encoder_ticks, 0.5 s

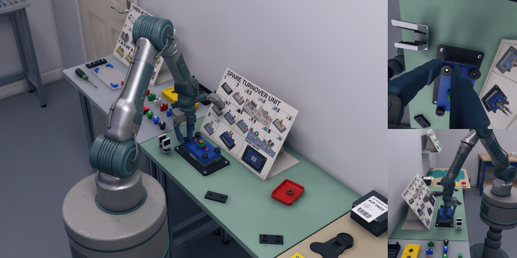R joints -16 37 115 0 28 125, 503 136 925, 0 1 -100, 95 -33 0, 23. Torso joints 260. Base. Camera -745 -1081 2218, 59 56 -58, 68 -74 -2
1867,2468,3355,2054,2363,3465,23,260,0,0,2048

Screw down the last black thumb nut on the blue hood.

1867,2467,3358,2044,2366,3674,0,260,0,0,2048
